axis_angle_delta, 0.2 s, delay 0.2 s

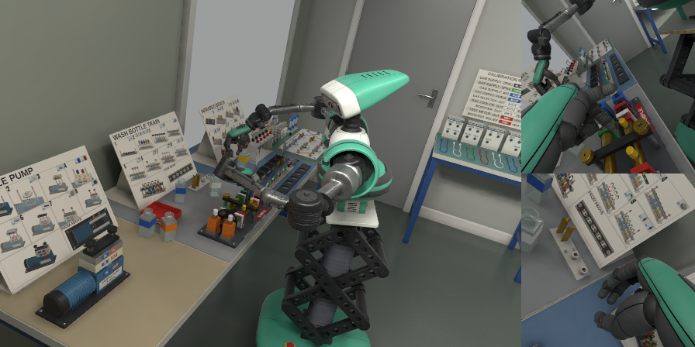R 499 -245 135, 0 -1 -100, 96 28 0, 16, tips 15 31 125, 24 62 125, 6 62 125, -10 40 66, -21 39 59. L 378 144 151, -17 -30 -94, 24 91 -33, 0, tips 52 -87 91, 15 -59 127, 6 -44 75, -10 -40 69, -23 -38 63. Base. Camera 255 1543 882, 5 -91 -42, -98 -14 17

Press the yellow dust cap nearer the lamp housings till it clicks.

right gripper: 1.6; thumb: 0.0 0.0 0.0; index: 0.0 -0.1 0.0; middle: 0.0 0.0 0.0; ring: 0.0 0.0 0.0; little: 0.0 0.0 0.0
left position: 0.2 0.1 -3.2; rotation: 0.42 -0.91 0.03 0.5; thumb: -2.6 4.1 -1.0; index: -0.1 0.9 -0.2; middle: 0.0 0.0 0.0; ring: 0.0 0.0 -0.2; little: 0.0 0.0 -0.3
base: 0.0 0.0 0.0
